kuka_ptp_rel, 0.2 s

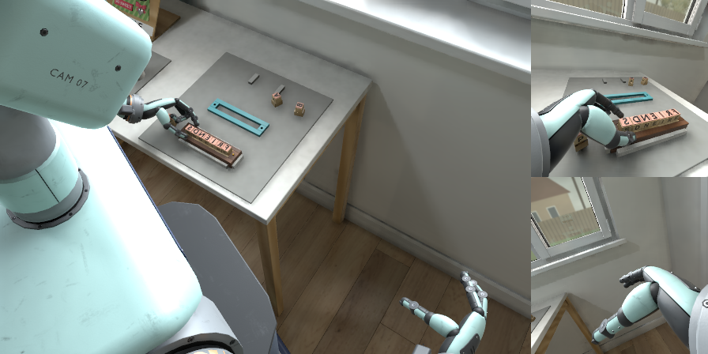R joints -10 55 -16 124 60 -16 63, 388 -209 164, 24 87 -43, 97 -23 6, 81, tips 13 -10 103, 18 89 104, 3 90 105. L joints -37 62 -9 101 -6 22 103, 258 405 33, 32 -72 -61, -92 -40 -1, 19, tips 13 -18 105, 13 -60 105, 5 -38 54. Torso joints 289. Base. Camera 85 -278 832, 26 49 -84, 84 -55 -6

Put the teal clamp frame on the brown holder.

L: PTP_REL {A1 -0.12, A2 0.02, A3 0.08, A4 0.03, A5 0.01, A6 0.06, A7 -0.03}
L: GRIP(33.2)
L: SET_thumb({thumb_x 0.0, thumb_y 2.6, thumb_z 0.0})
L: SET_index({index_x 0.0, index_y -3.3, index_z 0.0})
L: SET_middle({middle_x 0.0, middle_y 0.3, middle_z 3.9})
